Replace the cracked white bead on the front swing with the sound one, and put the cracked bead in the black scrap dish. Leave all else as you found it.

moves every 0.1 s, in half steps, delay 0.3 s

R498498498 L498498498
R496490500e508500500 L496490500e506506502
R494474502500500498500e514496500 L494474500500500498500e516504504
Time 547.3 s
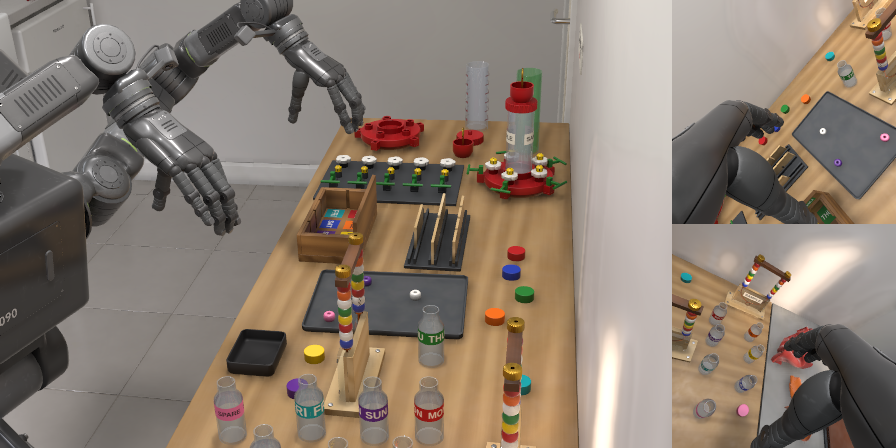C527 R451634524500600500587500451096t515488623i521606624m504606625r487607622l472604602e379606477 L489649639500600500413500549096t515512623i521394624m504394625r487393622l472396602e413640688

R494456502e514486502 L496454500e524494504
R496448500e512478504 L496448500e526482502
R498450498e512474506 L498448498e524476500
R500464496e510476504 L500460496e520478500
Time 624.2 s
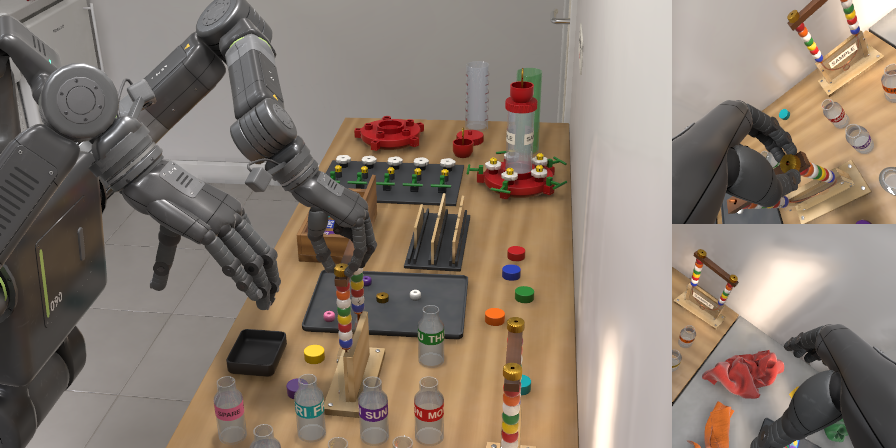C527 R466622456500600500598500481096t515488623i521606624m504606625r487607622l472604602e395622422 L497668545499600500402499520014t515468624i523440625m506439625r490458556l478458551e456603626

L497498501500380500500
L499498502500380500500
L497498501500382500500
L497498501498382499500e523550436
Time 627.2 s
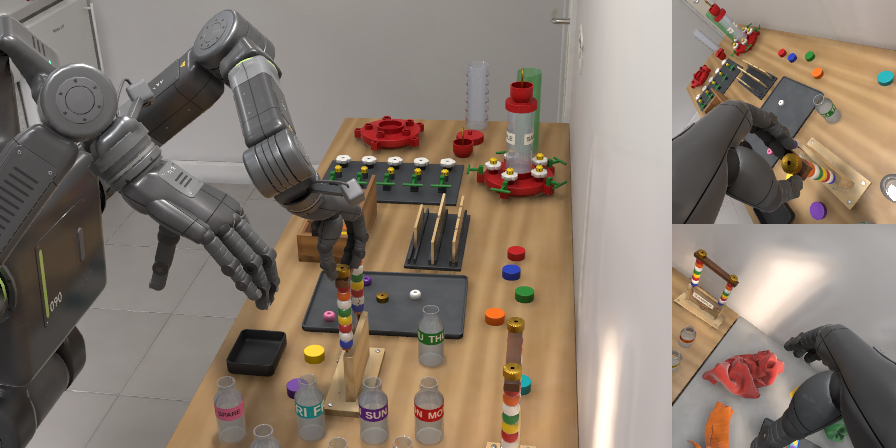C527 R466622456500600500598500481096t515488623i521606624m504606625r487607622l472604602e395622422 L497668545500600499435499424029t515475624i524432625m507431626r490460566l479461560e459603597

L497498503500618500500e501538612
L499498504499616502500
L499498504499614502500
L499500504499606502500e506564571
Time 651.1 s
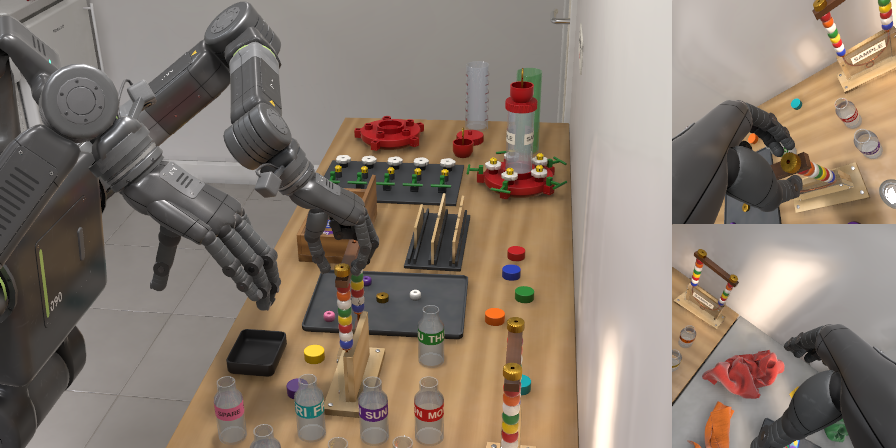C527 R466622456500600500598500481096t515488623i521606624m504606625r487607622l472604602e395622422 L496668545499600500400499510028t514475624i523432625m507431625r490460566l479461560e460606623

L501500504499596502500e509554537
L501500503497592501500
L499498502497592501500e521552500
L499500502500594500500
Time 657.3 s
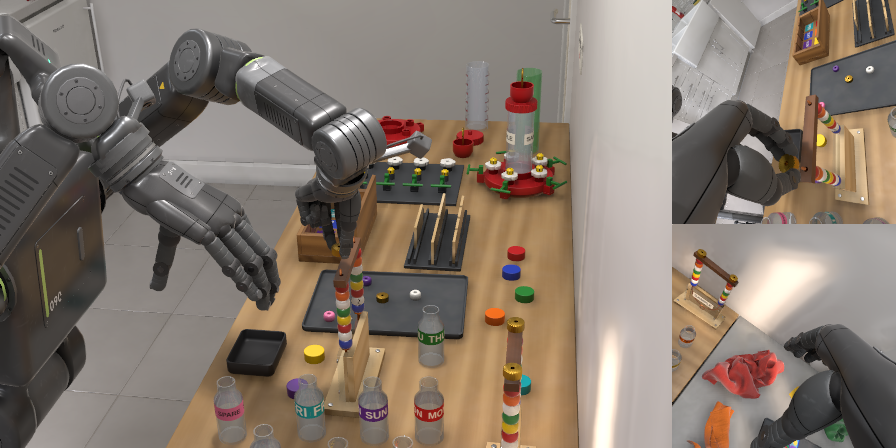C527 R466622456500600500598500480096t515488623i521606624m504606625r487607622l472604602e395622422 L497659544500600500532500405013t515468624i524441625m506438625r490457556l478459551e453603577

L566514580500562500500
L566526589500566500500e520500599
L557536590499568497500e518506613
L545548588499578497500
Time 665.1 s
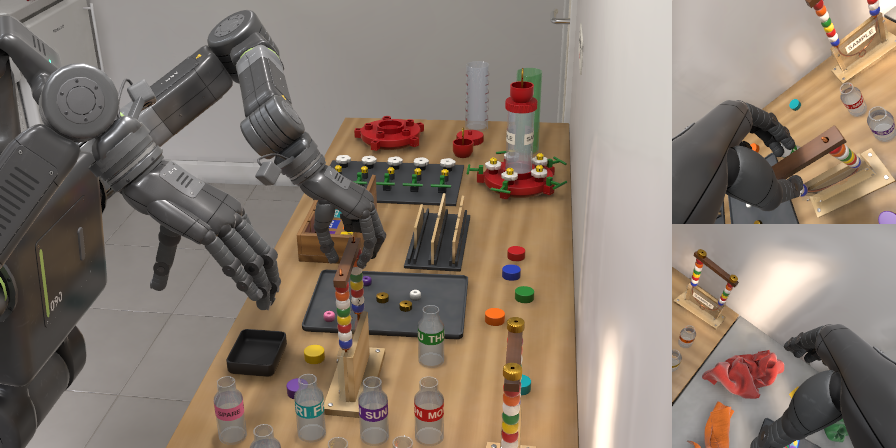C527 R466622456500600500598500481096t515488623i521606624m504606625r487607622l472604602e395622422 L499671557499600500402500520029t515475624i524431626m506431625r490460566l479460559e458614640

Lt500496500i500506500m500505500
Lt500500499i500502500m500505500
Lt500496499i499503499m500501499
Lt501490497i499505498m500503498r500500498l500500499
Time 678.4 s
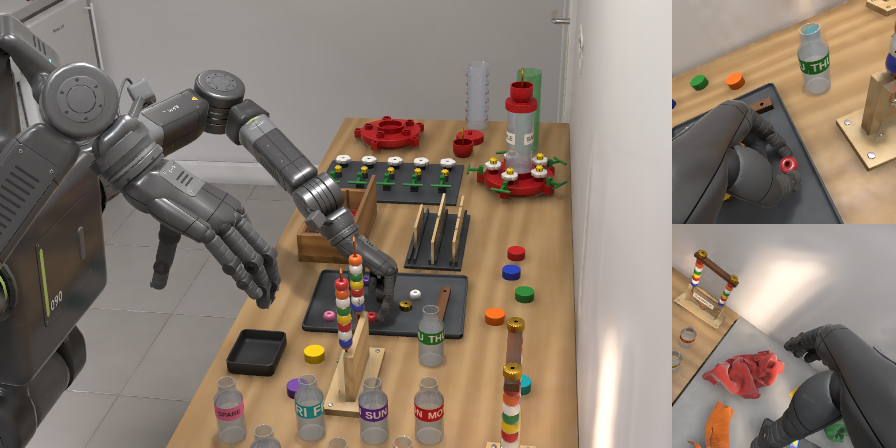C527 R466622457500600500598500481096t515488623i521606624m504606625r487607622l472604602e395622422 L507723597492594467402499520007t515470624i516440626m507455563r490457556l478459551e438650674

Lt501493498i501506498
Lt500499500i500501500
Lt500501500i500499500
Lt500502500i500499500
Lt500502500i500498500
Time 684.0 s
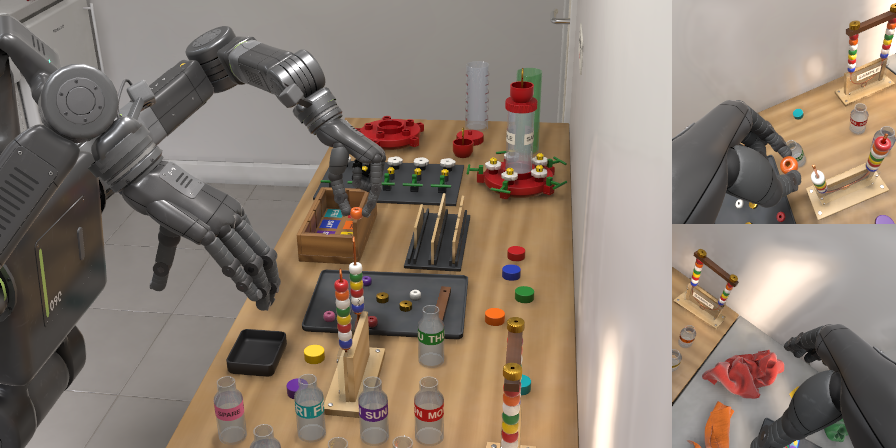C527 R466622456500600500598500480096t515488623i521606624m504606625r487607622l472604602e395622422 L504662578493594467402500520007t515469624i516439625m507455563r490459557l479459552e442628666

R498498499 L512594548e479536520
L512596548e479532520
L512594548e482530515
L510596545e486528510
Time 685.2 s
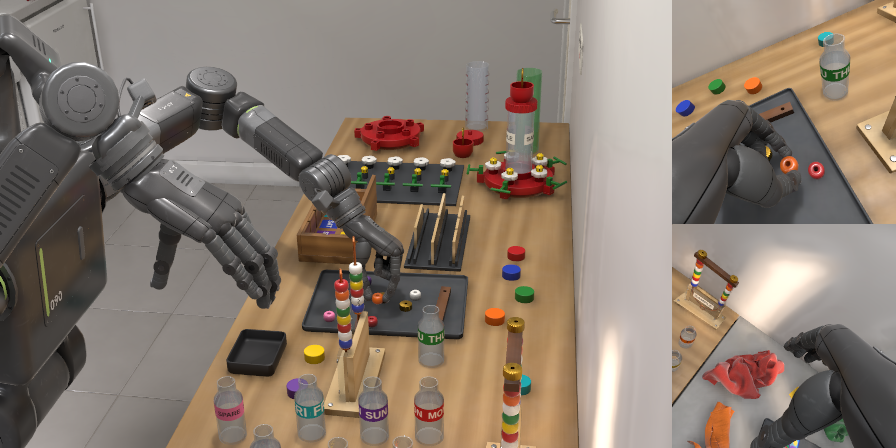C527 R467622457500600500598500481096t515488623i521606624m504606625r487607622l472604602e395622422 L510718604492594467402499520007t515469624i516439625m507455563r490457556l478458551e435649676

L498500499
hold
hold
Lt501495499i501506499
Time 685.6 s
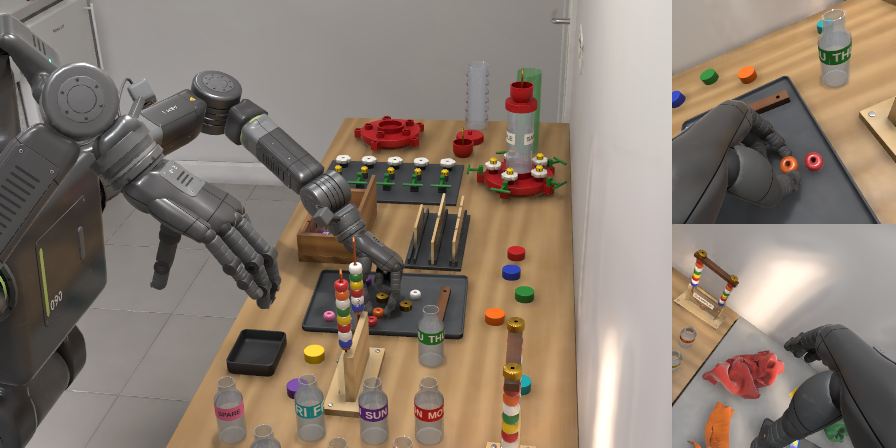C527 R467622457500600500598500481096t515488623i521606624m504606625r487607622l472604602e395622422 L510724604493594467402499520007t515469624i516439625m507455563r490457556l478458551e437651675

Lt500499500i500501500
Lt500501500i500499500
Lt500502500i500499500
Lt500502500i500498500
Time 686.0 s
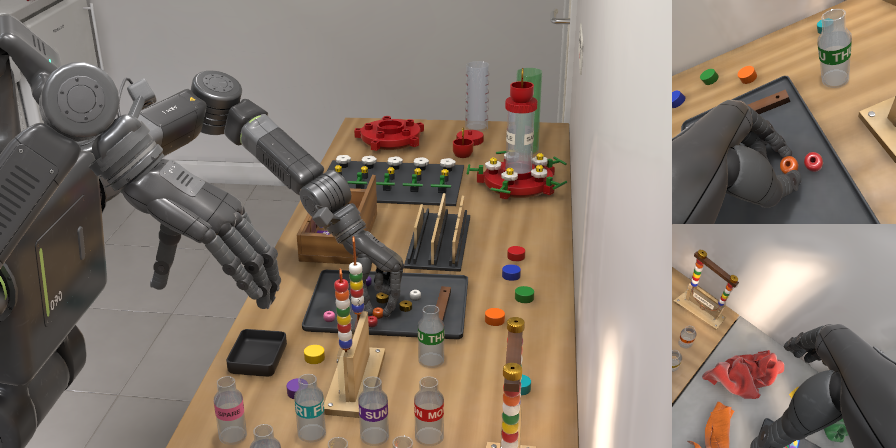C527 R466622457500600500598500481096t515488623i521606624m504606625r487607622l472604602e395622422 L510724604493594467402499520008t515470624i516439625m507455563r490457556l478458551e437651675

Lt500503500i500497500
Lt500504500i499495500m500502503r500502504l500502503
Lt500503500m500501506r500501504
Lt500501500m499502507r500502507l501502506
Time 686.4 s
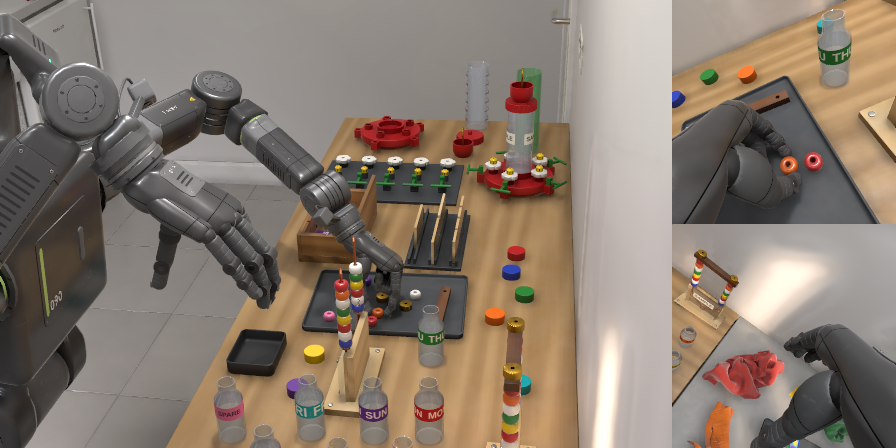C527 R466622457500600500598500481096t515488623i521606624m504606625r487607622l472604602e395622422 L510724604493594467402499520011t515472624i516437626m507455563r490457556l478458551e437651675

Li500499500m499500505l501500504
Lr500500503l501500502
Lm500500502r500500502l500500502
L500484500m500500502r500500502
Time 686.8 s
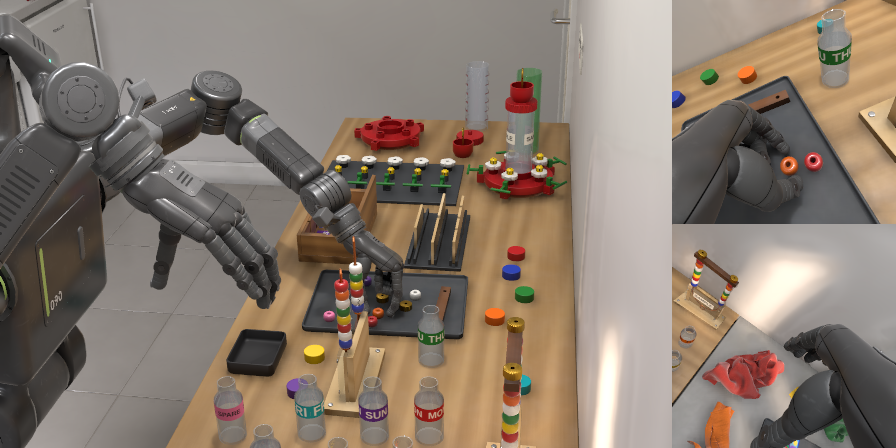C527 R466622457500600500598500481096t515488623i521606624m504606625r487607622l472604602e395622422 L510724604493594467402499520016t515475624i515432626m507457568r490459560l478460554e437651675

L500462500m500500502
L497432495m500500502r500500502l500500501e490480505
L492410485
L489398469m500499502l501500501
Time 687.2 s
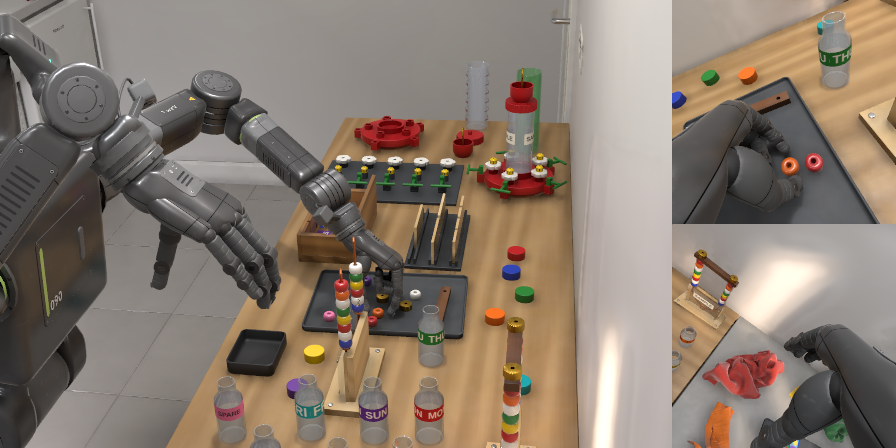C527 R467622457500600500598500481096t515488623i521606624m504606625r487607622l472604602e395622422 L511723604493594467402499520016t515475624i515431626m506457572r490459565l478460558e436650675

L485398457
L481402450
L480402445e516464484
L481406443
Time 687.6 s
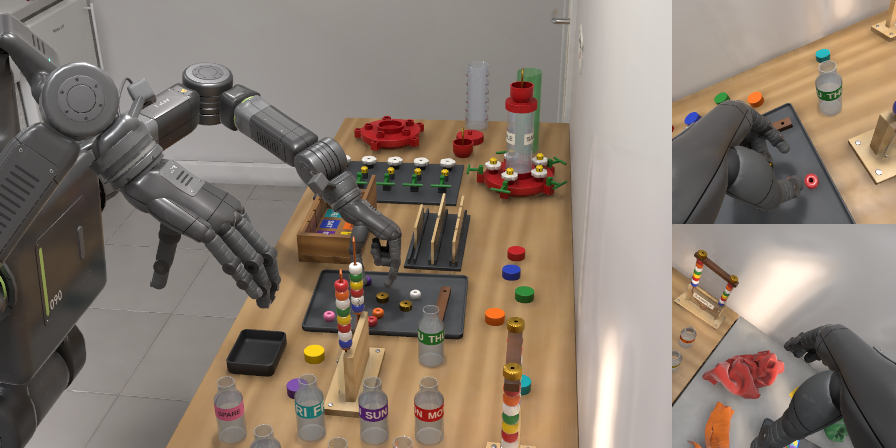C527 R466622457500600500598500481096t515488623i521606624m504606625r487607622l472604602e395622422 L509705600493594467402500520016t515475624i515431626m506457574r490459566l479460559e434646676

L483414444
L483438442
L483470436
L482494438
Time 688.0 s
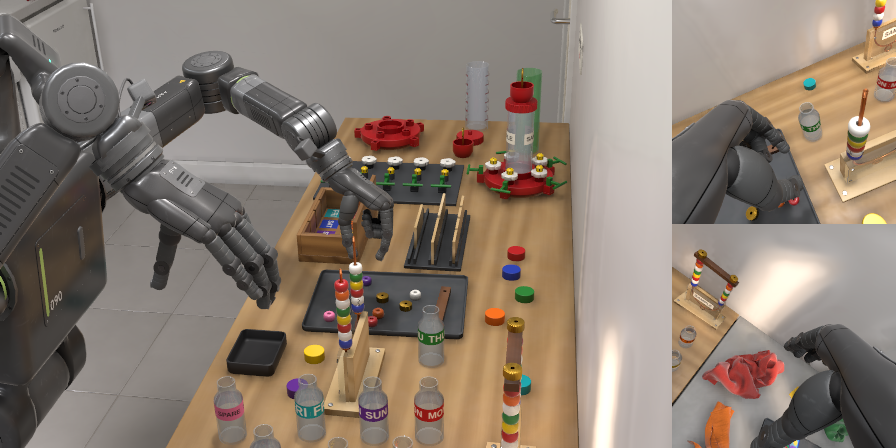C527 R466622457500600500598500480096t515488623i521606624m504606625r487607622l472604602e395622422 L506686589493594467402500520016t515475624i515431626m506456574r490459566l479460559e437640674

L486504447
L490506459e523482476
L492508468
L495504477
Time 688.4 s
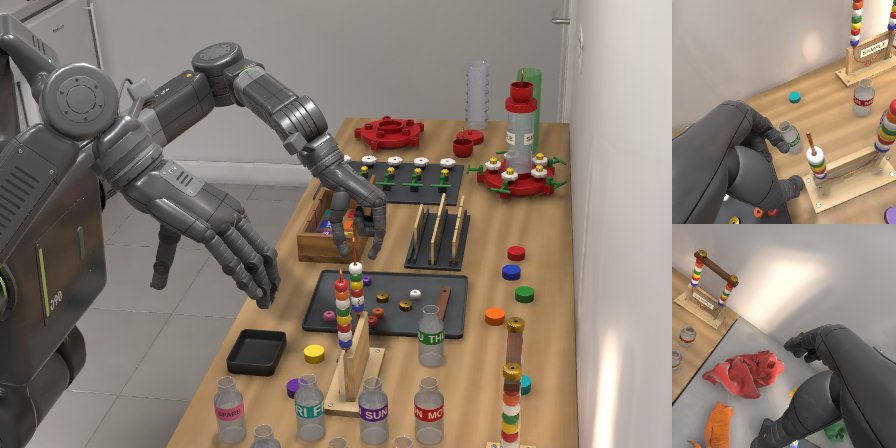C527 R467622457500600500598500480096t515488623i521606624m504606625r487607622l472604602e395622422 L503680576493594467402499520016t515475624i515431626m506456574r490459566l479460559e443635668

hold
hold
L497498501
hold
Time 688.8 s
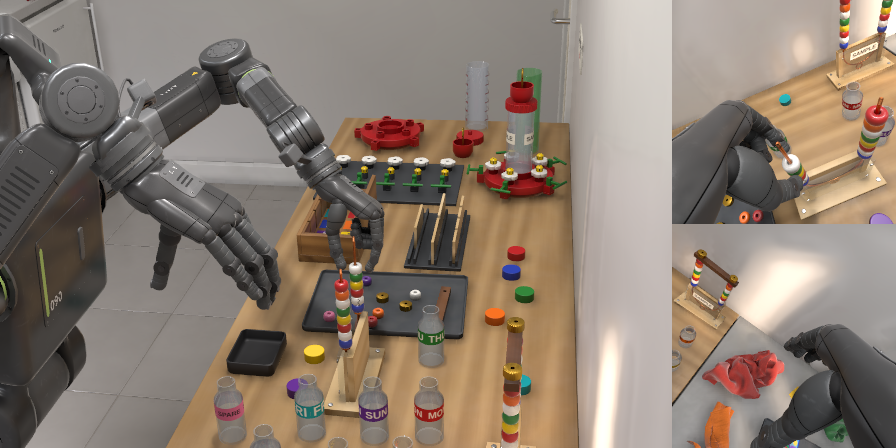C527 R467622456500600500598500481096t515488623i521606624m504606625r487607622l472604602e395622422 L502682570493594467402499520016t515475624i515431626m506456574r490459566l479460559e448632664

L497498501t500497500i500505500
Lt500495500i500507500
L497498501t500495500i500507500
Lt500495500i501508500
Lt500500499i500503499
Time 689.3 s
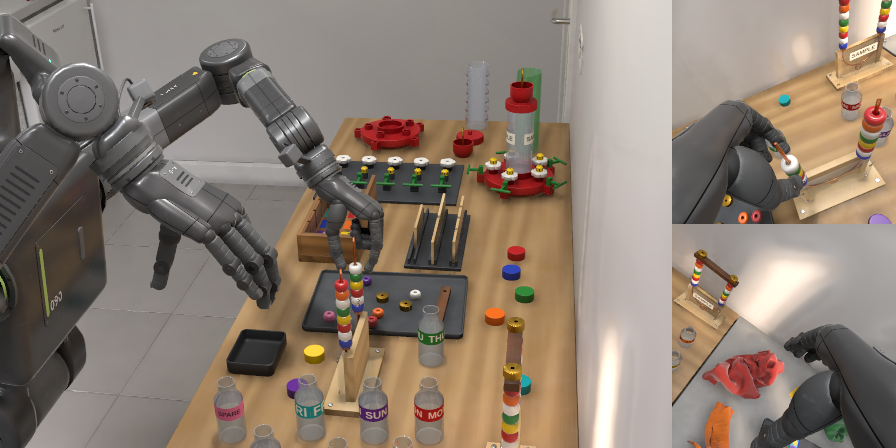C527 R467622457500600500598500481096t515488623i521606624m504606625r487607622l472604602e395622422 L501682570493594467402499520014t515474624i515434626m506456574r490459566l479460559e448632663

Lt500496499i501507498m500500499r500500499
Lt501491497i502511496m500500497r500500497l500500498
Lt501488497i502513496
L497494501m500500497r500500497l500500497
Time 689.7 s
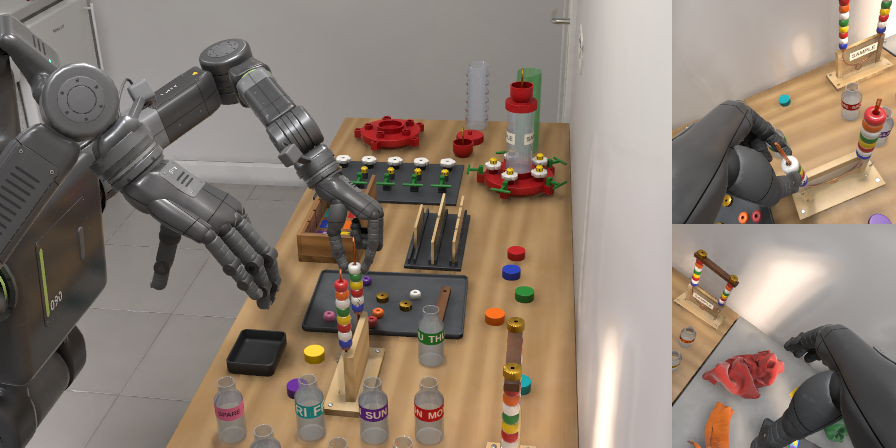C527 R467622457500600500598500481096t515488623i521606624m504606625r487607622l472604602e395622422 L501682570493594467402499520009t515471625i515438627m506456574r490459566l479460559e448632663

L497474501i502513496m500500497r500500497
L497448501m500500497l501500498
L497428501m500500497r500500497l501499498
L497422503
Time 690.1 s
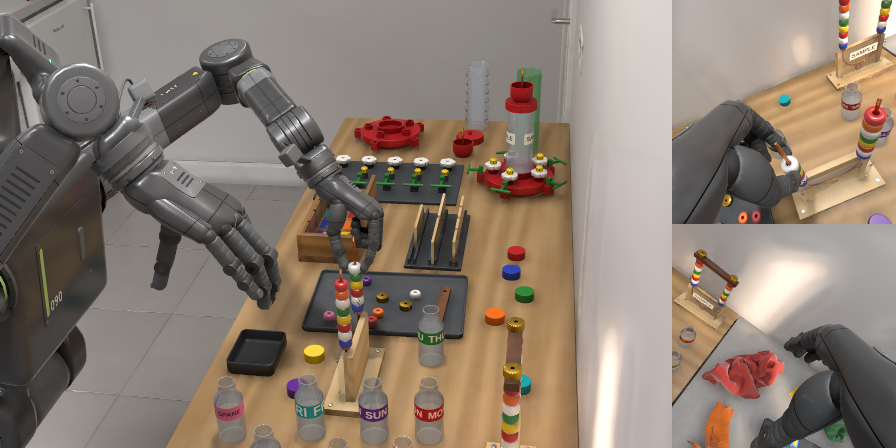C527 R467622457500600500598500480096t515488623i521606624m504606625r487607622l472604602e395622422 L501682570493594467402499520007t515470624i515439626m506456571r490459563l479460556e448632663

L496418511m500500497r500500497l500500498
L494426525e480482510
L499472548m500500497r500499497l500500498e470504528
L508528566
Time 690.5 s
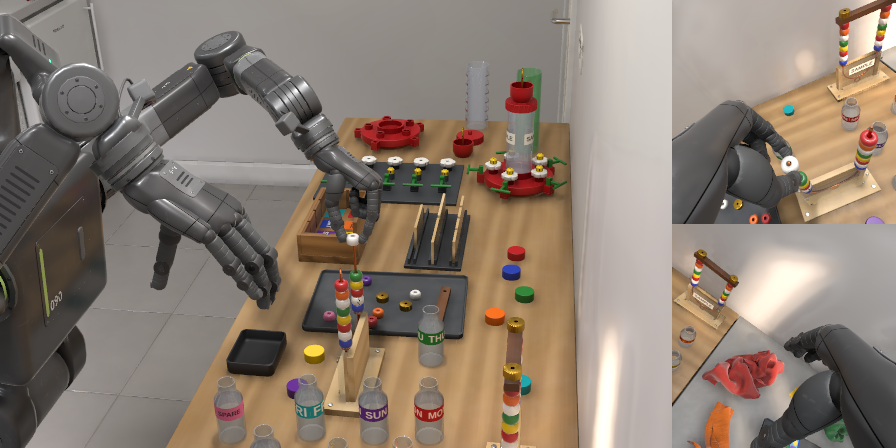C527 R467622457500600500598500481096t515488623i521606624m504606625r487607622l472604602e395622422 L501668570493594467402499520007t515470624i516440626m506456568r490459560l479459554e447629663

L521574564m500500497
L532592550m500499498r499499499l500499499
L538600538
L540602532e503532505
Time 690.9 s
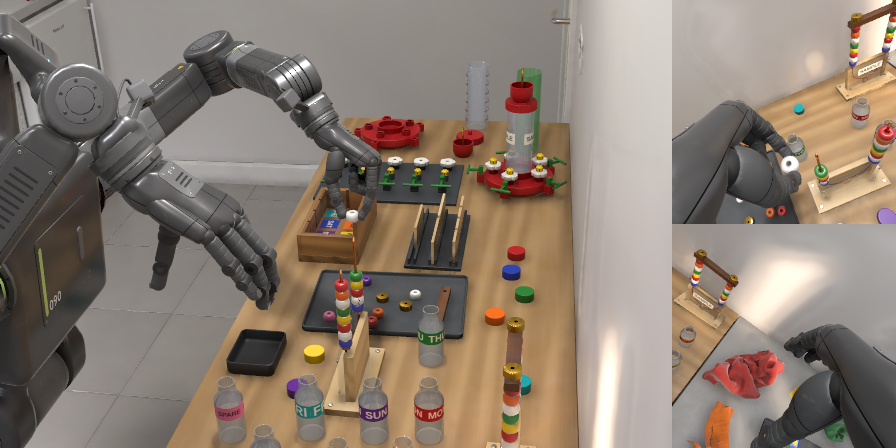C527 R466622456500600500598500481096t515488623i521606624m504606625r487607622l472604602e395622422 L502666580493594467402500520008t515470624i516440626m507456565r491459557l479460552e441629668

L539598529e506526502
L539600529e511526497
L537600529e513528494
L534600526e518528491
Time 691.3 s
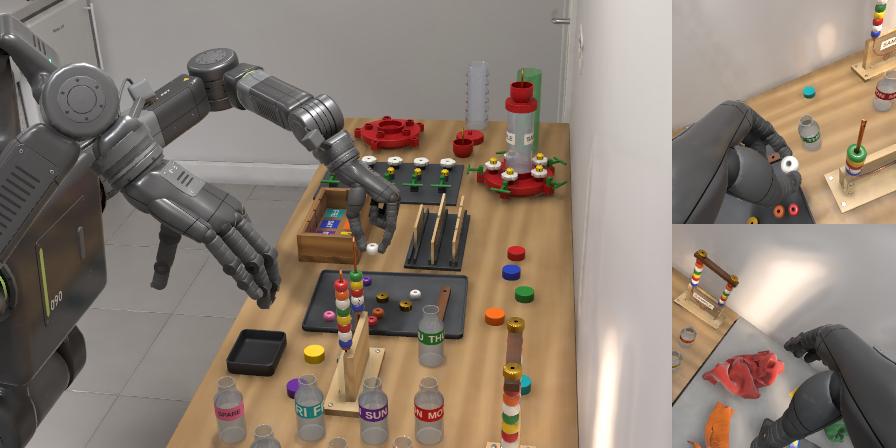C527 R467622457500600500598500480096t515488623i521606624m504606625r487607622l472604602e395622422 L510686588492594467402499520008t515470624i516440626m507455563r490458556l478459551e440638671

L525598521e518528489
L517592514e516526490
L506574506e516524489
L501560503e511518493
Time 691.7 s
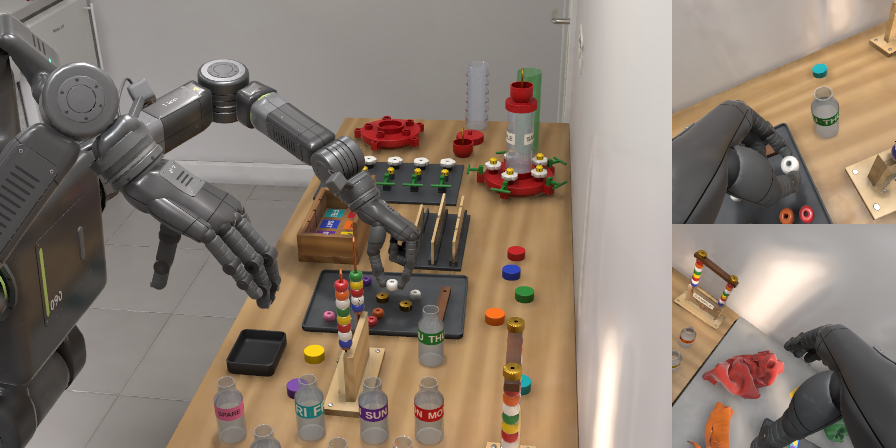C527 R467622457500600500598500480096t515488623i521606624m504606625r487607622l472604602e395622422 L517704593492594467402499520008t515470624i516440626m507455563r490458556l478459551e443643670

L500542500e508514494
L500522500e506506496
L497508501
L497502501t502488497r500499499
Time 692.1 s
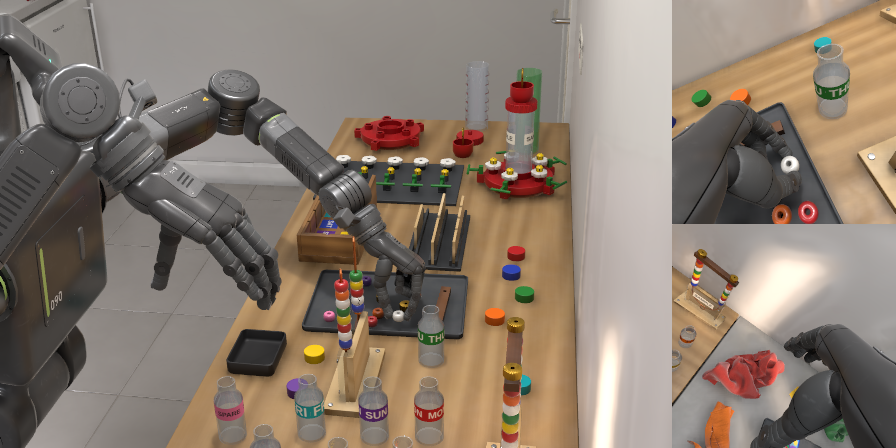C527 R467622457500600500598500480096t515488623i521606624m504606625r487607622l472604602e395622422 L519722595492594467402499520008t515470624i516440626m507455563r490458556l478459551e446648668

hold
hold
Lt501491498i501509497
Lt500497499i500503499
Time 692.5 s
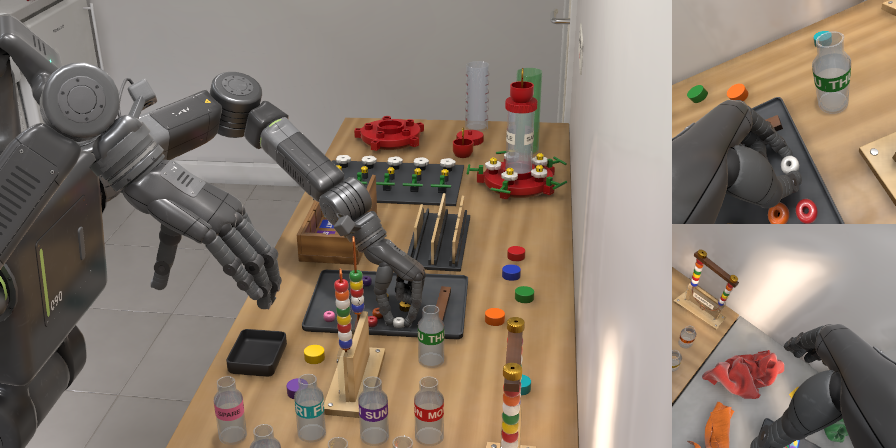C527 R467622457500600500598500481096t515488623i521606624m504606625r487607622l472604602e395622422 L519725595493594467402499520008t515470624i516440626m507455563r490458556l478459551e447649667

Lt500501500i500499500
Lt500501500i500499500
Lt500502500i500498500
Lt500502500i500498500
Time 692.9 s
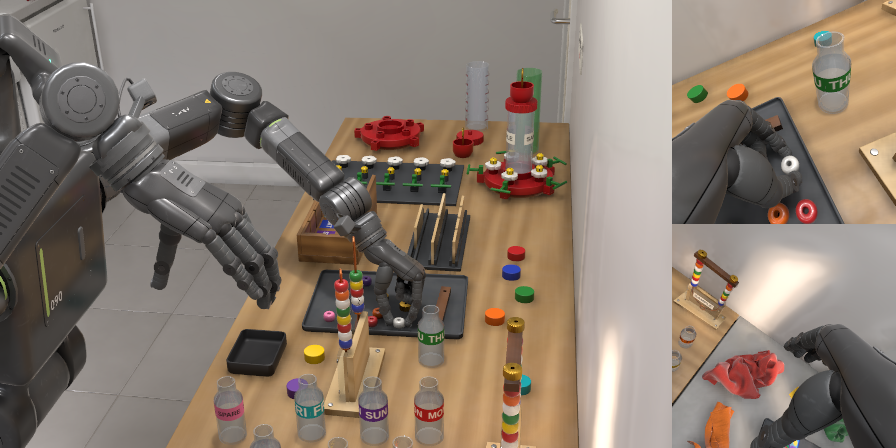C527 R467622457500600500598500481096t515488623i521606624m504606625r487607622l472604602e395622422 L519725595493594467402499520009t516471624i515439626m507455563r490457556l478459551e447649667

Lt500506500i500493500m500500502r500501502l500501501
Lt500504500m500499504l501502503
Lt500501500m500501505r500500505l500502505
Li500499499m500500506r500501504
L498494499m500501504r500503504
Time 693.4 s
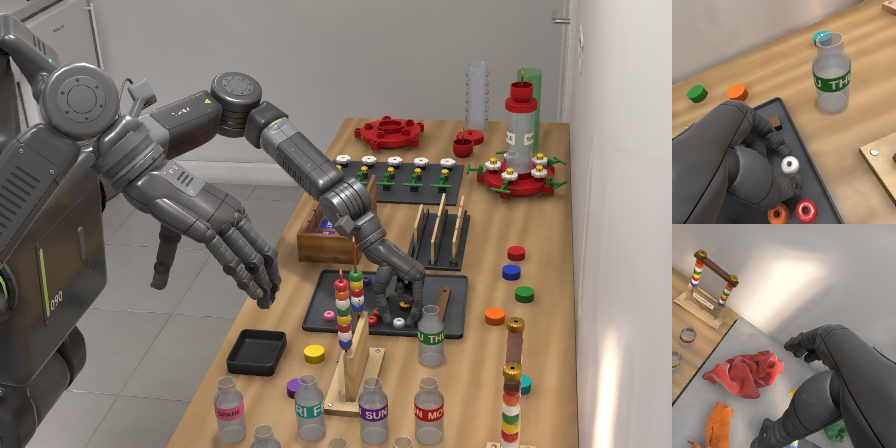C527 R467622457500600500598500481096t515488623i521606624m504606625r487607622l472604602e395622422 L519725595493594467402499520013t516473624i516436626m507455563r490457556l478459551e447649667

L498474499r500501505l501500502
L496450499i499500500m500500502
L491422495m500500502r500499503l501500502
L482408490l500500502
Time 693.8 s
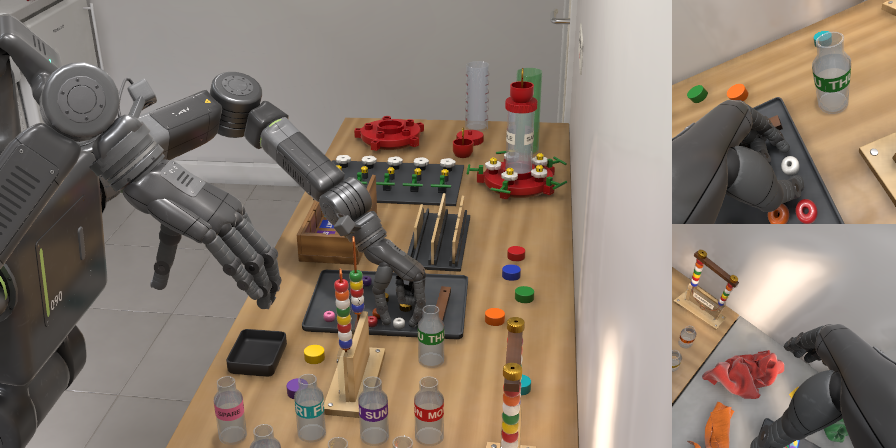C527 R467622457500600500598500481096t515488623i521606624m504606625r487607622l472604602e395622422 L519724595493594467402499520017t516476624i516431625m507455570r490460561l478461556e447649667

L471402480m500500502e481468513
L460404474l500500501
L454404468
L454408468m499501501
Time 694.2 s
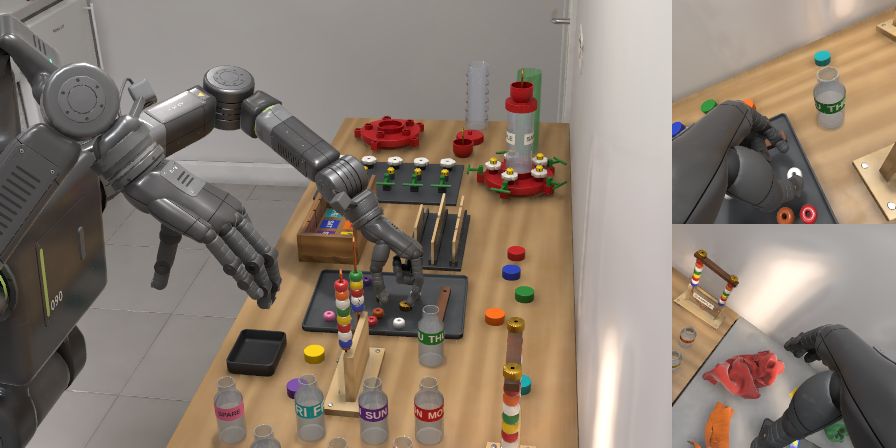C527 R467622457500600500598500481096t515488623i521606624m504606625r487607622l472604602e395622422 L518711594493594467402500520017t516475624i515431625m507456572r490460566l479461558e444646670

L457420465
L461436460
L469462448
L479488443e528474473
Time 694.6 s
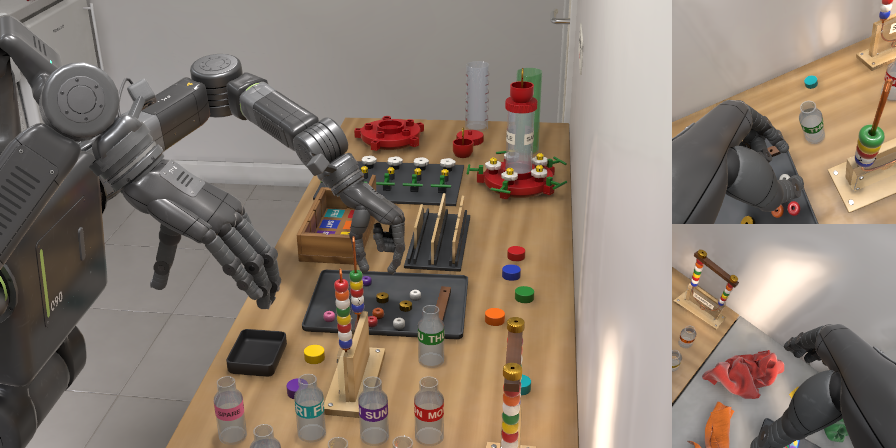C527 R467622457500600500598500480096t515488623i521606624m504606625r487607622l472604602e395622422 L511694589493594467402500520017t516475624i515431625m507456573r490459566l479461559e440641672

L486504447
L490506459
L490506467
L492504474
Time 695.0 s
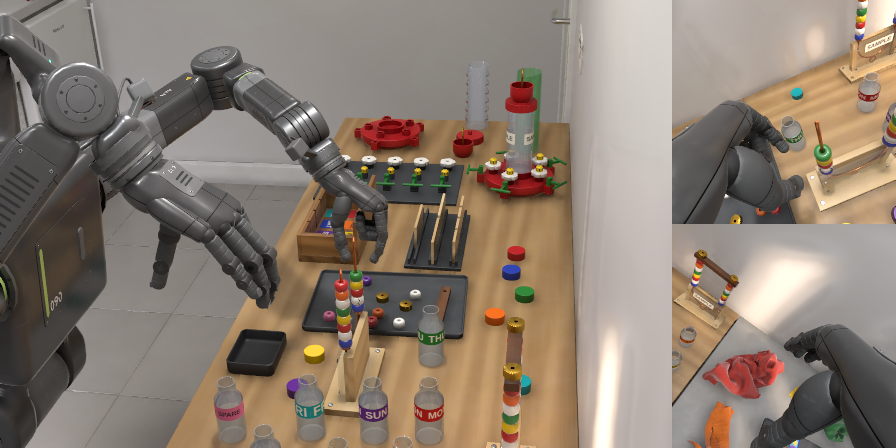C527 R466622457500600500598500481096t515488623i521606624m504606625r487607622l472604602e395622422 L503684578493594467402500520017t516475624i515431625m506457574r490459566l479461559e443636668

L495502484
hold
hold
hold
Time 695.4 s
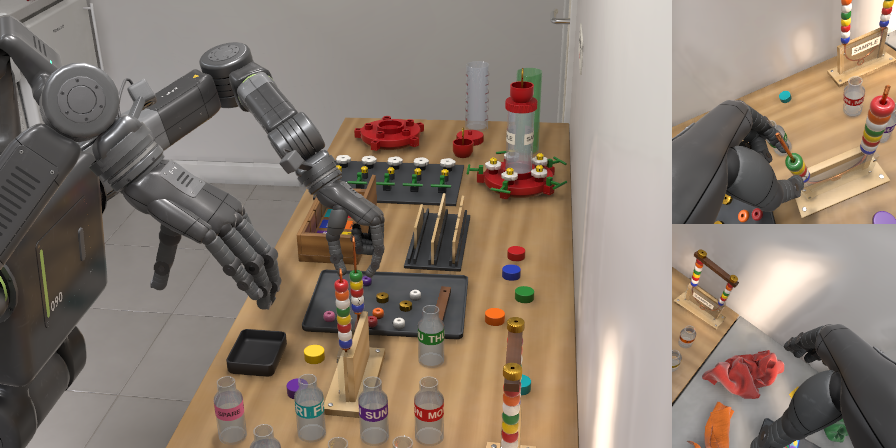C527 R467622457500600500598500481096t515488623i521606624m504606625r487607622l472604602e396622422 L502685571493594467402499520017t516475624i515431625m506457574r490459566l479461559e448634664

hold
hold
L499500502
hold
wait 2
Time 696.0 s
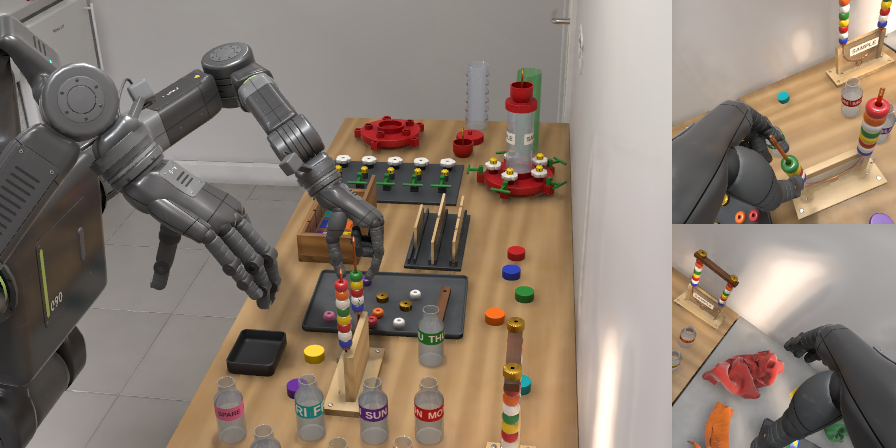C527 R467622457500600500598500481096t515488623i521606624m504606625r487607622l472604602e395622422 L502685570493594467402499520017t516475624i515431625m506457574r490459566l479461559e448634663

Lt499495500i500504500
hold
Li500505500
L498496499t500496500i500505500
Lt500496500i500505500
Lt500496500i500505500
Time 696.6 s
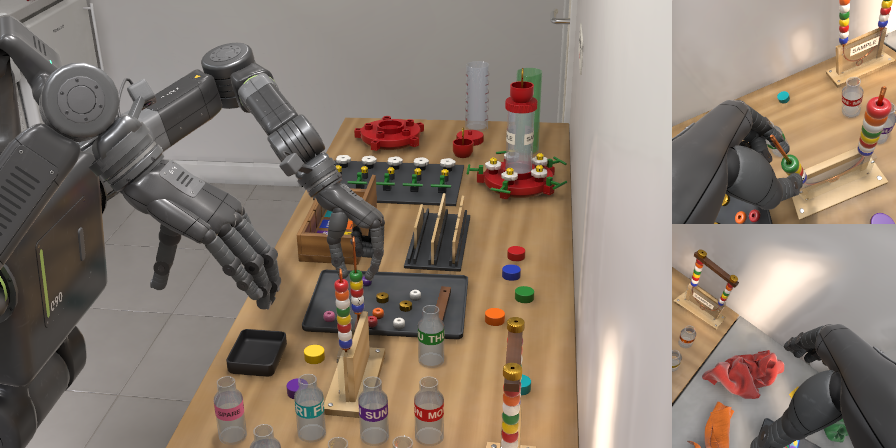C527 R467622457500600500598500481096t515488623i521606624m504606625r487607622l472604602e395622422 L502686570493594467402499520012t515472624i515433625m506457574r490459566l479461559e448634663

L497498501t501497499i501504499
Lt501493497i501508497m500500498r500500498l500500498
Lt501489496i502511496m500500497r500500497l501500497
hold
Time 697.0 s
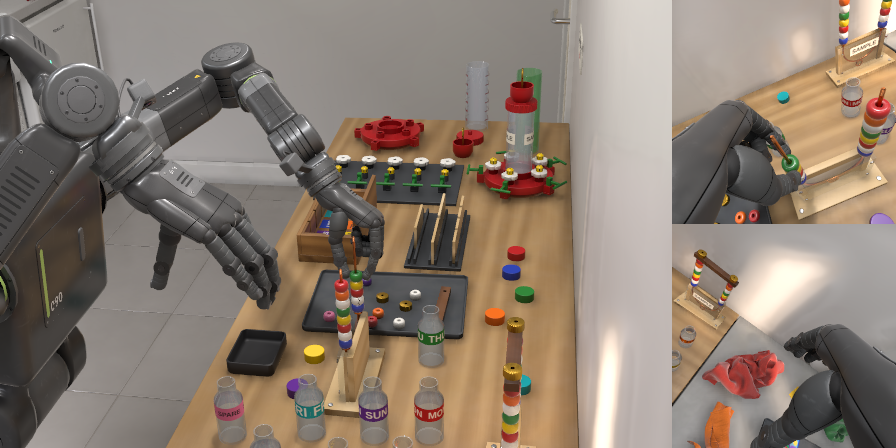C527 R467622457500600500598500481096t515488623i521606624m504606625r487607622l472604602e395622422 L502685570493594467402499520008t515470625i515437626m506457574r490459566l479461559e448634663

L497486501t501488497m500500497r500500497l501499497
L497464501t501489497m500500497r500500497
L497440501m500500497l500500498
L497426501m500500497r500500497l500500498
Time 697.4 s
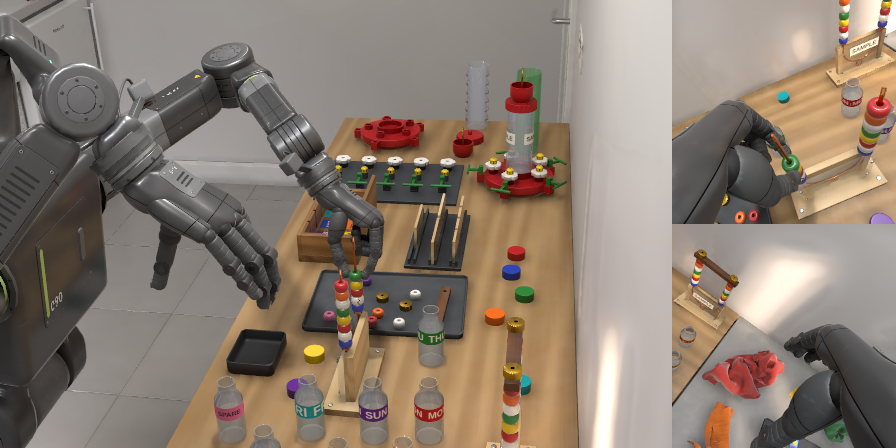C527 R467622457500600500598500481096t515488623i521606624m504606625r487607622l472604602e395622422 L502685570493594467402499520007t515469624i516438625m506457572r490460564l479461557e448634663

L497420501e491466495
L497418501m500500497r500499497l500499498
L506432515
L519456540m500500497
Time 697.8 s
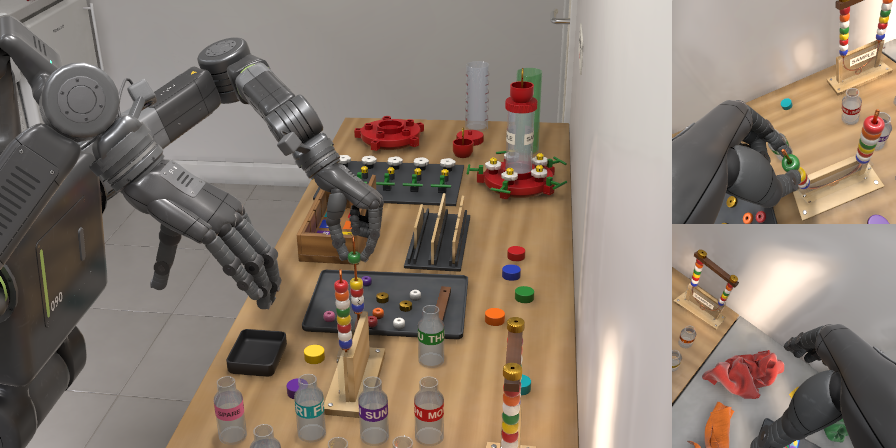C527 R467622457500600500598500481096t515488623i521606624m504606625r487607622l472604602e395622422 L501677570493594467402499520007t515469624i516438625m506456568r490460561l479460554e447631664

L524498562m500499498r499499498l500499499
L521544572
L514576572
L510588566
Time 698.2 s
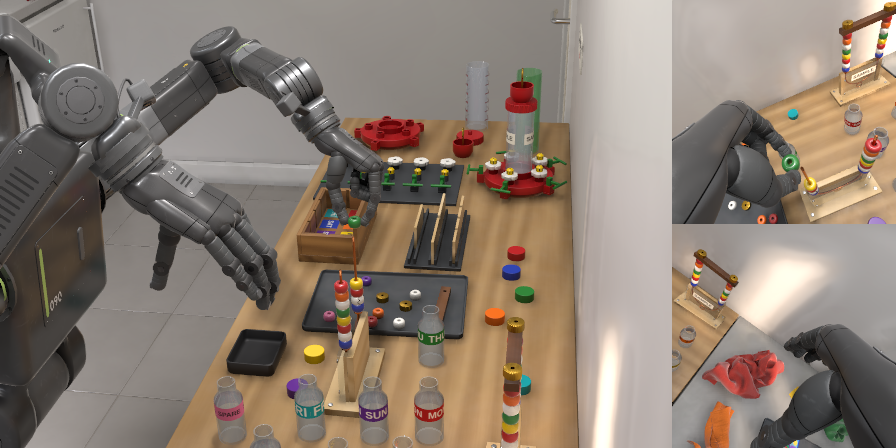C527 R466622456500600500598500481096t515488623i521606624m504606625r487607622l472604602e395622422 L503662573493594467402500520007t515469624i516438625m506456565r490459557l479459552e445627664

L507590563e464542534
L507590561
L507588561
L507590561
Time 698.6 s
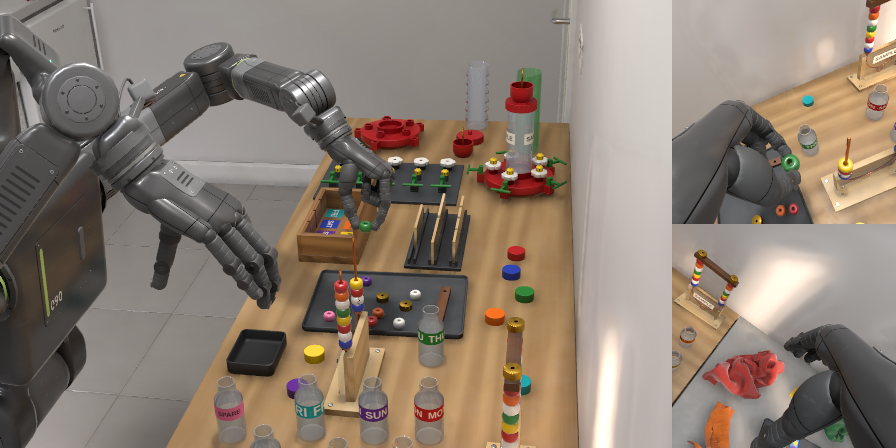C527 R467622457500600500598500481096t515488623i521606624m504606625r487607622l472604602e395622422 L506672586493594467402499520007t515469624i516438625m506455563r490458556l478458551e439637672

L506590559
L507592557
L506590546
L503590535
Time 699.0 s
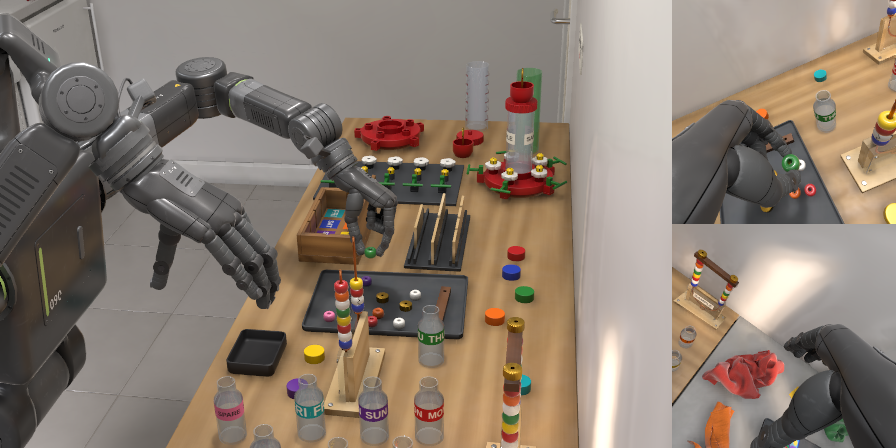C527 R466622457500600500598500481096t515488623i521606624m504606625r487607622l472604602e395622422 L508691599493594467402499520007t515469624i516438625m506455563r490458556l478458551e432644677

L500578519
L499566508e512502495
L500548500
L501528498
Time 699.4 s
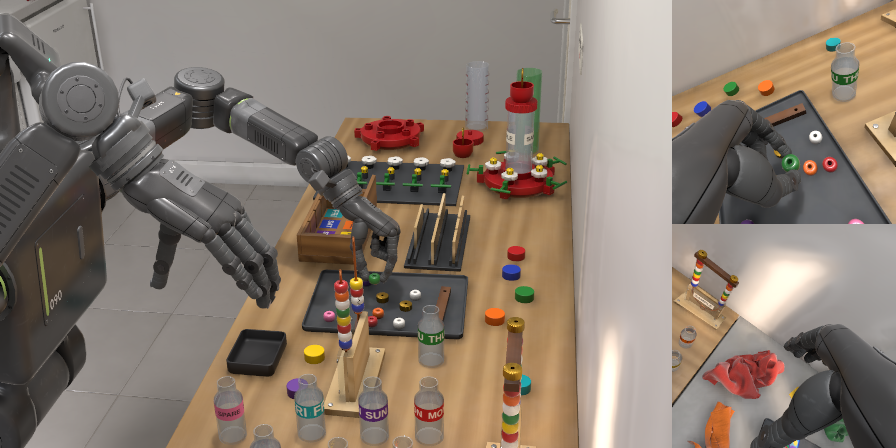C527 R466622457500600500598500481096t515488623i521606624m504606625r487607622l472604602e395622422 L509710609493594467402499520007t515469624i516438625m506455563r490458556l478458551e429650679

L498516499
hold
hold
hold
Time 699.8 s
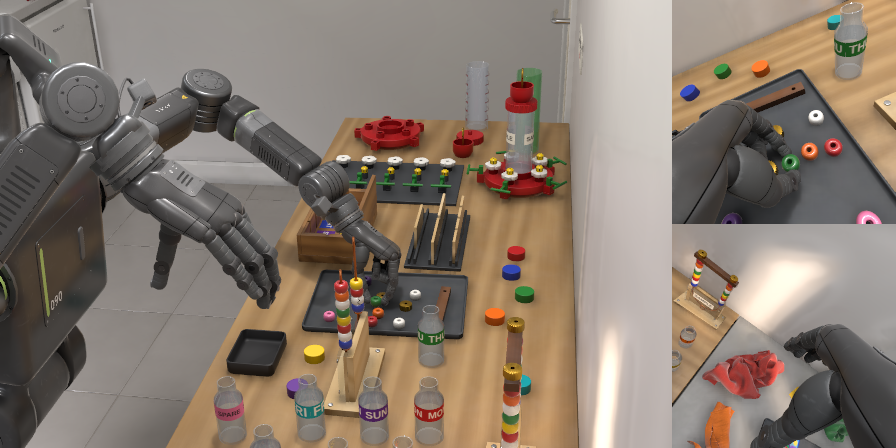C527 R467622457500600500598500480096t515488623i521606624m504606625r487607622l472604602e395622422 L510724611493594467402499520007t515469624i516438625m506455563r490458556l478458551e432650678

hold
hold
L501496498
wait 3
Lt501494499i501505499
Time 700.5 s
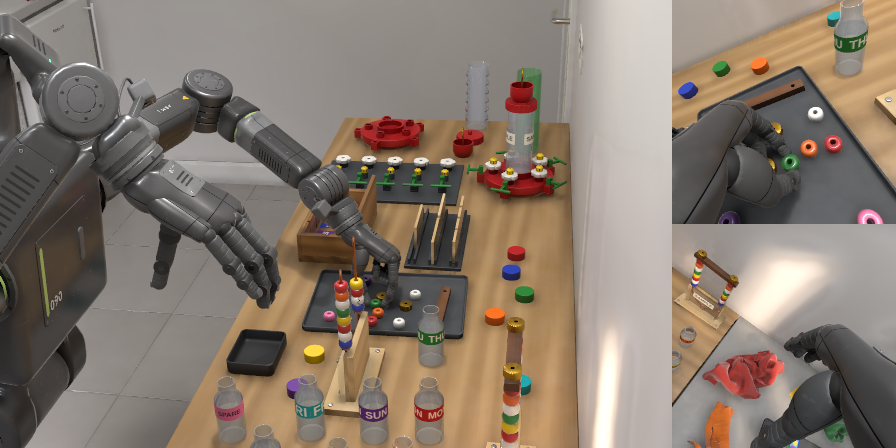C527 R466622457500600500598500481096t515488623i521606624m504606625r487607622l472604602e395622422 L510725611493594467402499520007t515469624i516438625m506455563r490458556l478458551e432651678

Lt501500500i500501500
Lt500501500i500499500
Lt500502500i500499500
Lt500502500i500498500
Lt500502500i500497500
Lt500503500i500496500m500500501r500500501l500500501
